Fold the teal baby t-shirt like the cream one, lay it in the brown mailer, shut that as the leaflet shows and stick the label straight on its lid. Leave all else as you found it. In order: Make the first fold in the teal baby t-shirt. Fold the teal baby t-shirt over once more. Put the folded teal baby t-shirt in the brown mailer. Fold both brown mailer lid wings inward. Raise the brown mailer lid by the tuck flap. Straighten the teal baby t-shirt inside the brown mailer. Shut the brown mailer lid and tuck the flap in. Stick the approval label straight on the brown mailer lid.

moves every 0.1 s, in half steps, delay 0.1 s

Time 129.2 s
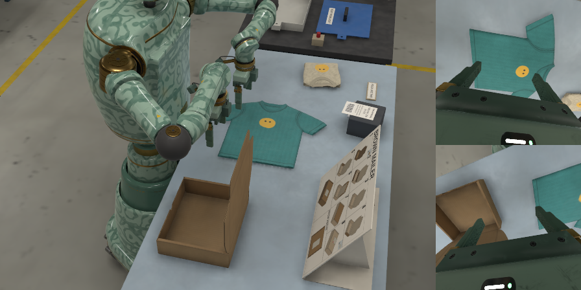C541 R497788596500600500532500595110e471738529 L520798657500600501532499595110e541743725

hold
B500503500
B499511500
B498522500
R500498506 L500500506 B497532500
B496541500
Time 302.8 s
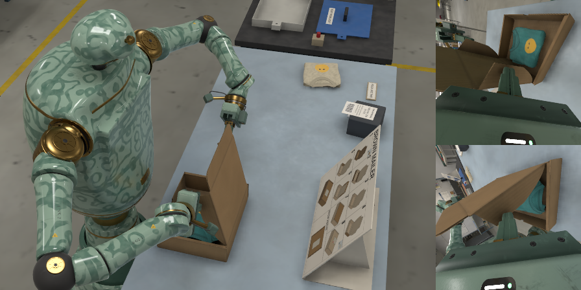C541 R484788519523561576483579441000e413747435 L501788578477561424518579559000e486746686

R478516509 L478516506
R479516508 L478516506
R480516506 L479516505
R480518506 L480518506
R482518505 L480518506
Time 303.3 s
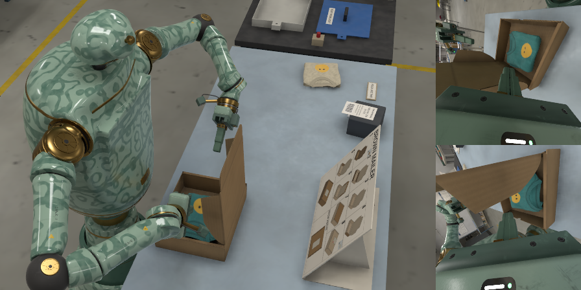C541 R478792521523561576483579441000e409748434 L496792580477561424518579559000e483746688

R485514505 L485514505
R489510503 L490508505
R494504500 L494504503
hold
hold
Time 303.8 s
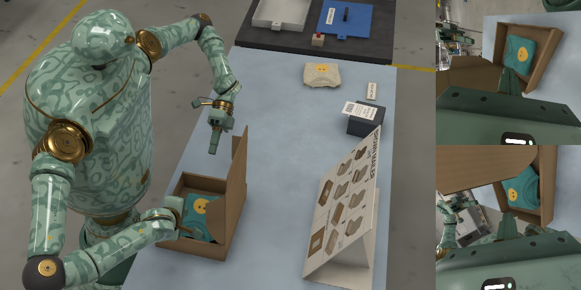C541 R475795522523561576483579441000e408749434 L493795581477561424518579559000e482746689

R498496496500500503507 L502498504501500501507
R500494489499502507510 L505494510504498504510
R499490480498504511500 L510490518507496507500
R499486472496504516505 L515486525510494510505
R499484466496504519500 L519482532516494512500
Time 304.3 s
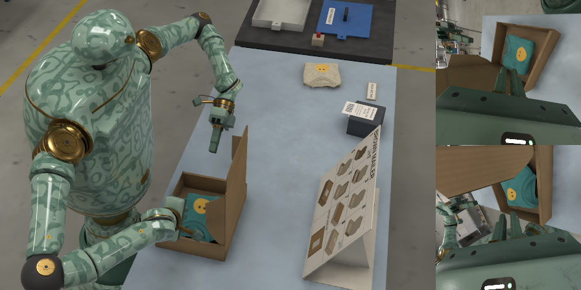C541 R475794518521563574477577441015e407746434 L494794584476563426513577562015e481743690

R500480462496506521505 L521480533517492514505
R502478460495508526500 L522480535517492516500
R503478459494508527505 L522478535519490518505
R506480462494508527500 L522478532520490519500
R507480466495508528505 L522480526522490518505
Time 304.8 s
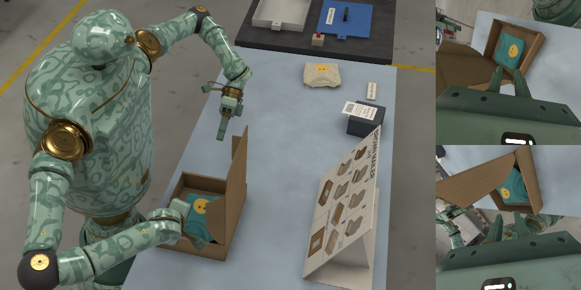C541 R476789508511570570457567440025e408742433 L500788593472571435497567575025e482739691

R509482473495506528500 L520484519520492516500
R511484480494506527503 L519486512519492518503
R517488488494508527500 L517488502519490518500
R521490492494508527503 L518490495520490516503
R525490494494508527500 L524490489522490518500
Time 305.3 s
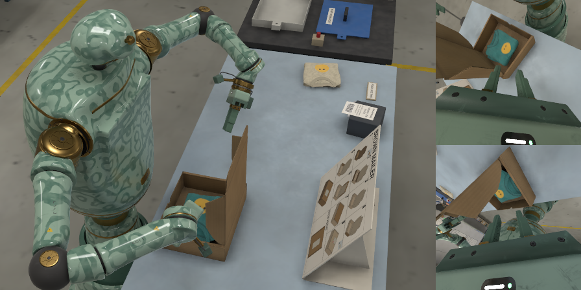C541 R479784502497574567437551441036e417741434 L505784596465577446481550584036e488740686

R531490493494508530503 L528490488522490521503
R535492495494508533500 L531490485522488521500
R538492497493510534503 L533490482525488520503
R537490499493510531500 L532490481525488520500
R535490500493508531503 L532492481523488519503
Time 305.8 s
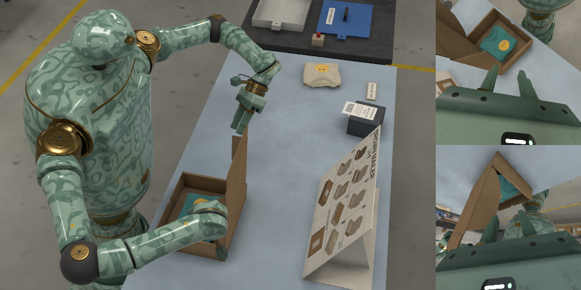C541 R488782501480575563421526444042e434740439 L514782593455579459464526590042e501741674

R535492503494508530500 L530492479520490519500
R536492506494508527503 L529492478519490518503
R530494506495508523500 L525494479517492514500
R526494508496506519500 L521494481514492511500
R520496511498504514500 L511494483510494510500
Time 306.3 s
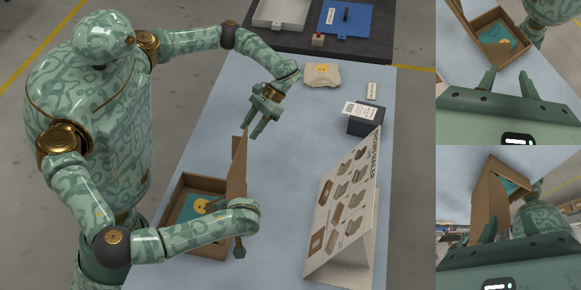C541 R497780501466571561414502449048e448738447 L522780587446578469454503589048e509738661

R515496514499502507500 L505496483506496505500
R509498517 L499500483
R506498520500500500503 L495500482500500500503
R505500524 L491498478
R505500527 L491498475
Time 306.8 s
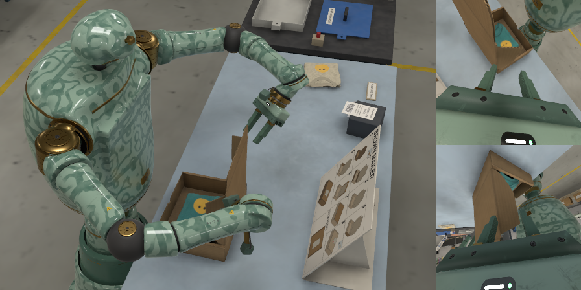C541 R501780506463570561413497450051e453738451 L522780582443577471452497588051e512738656

R505498527 L491500475
R505498527 L491500475
R505500524 L491498475
R503500520 L492498479
R502498516 L494498483
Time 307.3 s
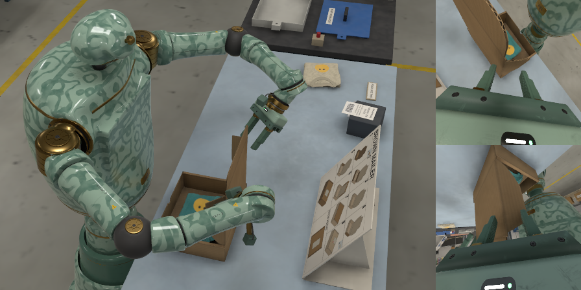C541 R503780512463570561413497450051e456739453 L520780575443577471452498588051e513738652

R502498516 L494498486
R500500514 L494500489
R500500514 L494500489
R502498513 L494500489
R502498513 L494498489
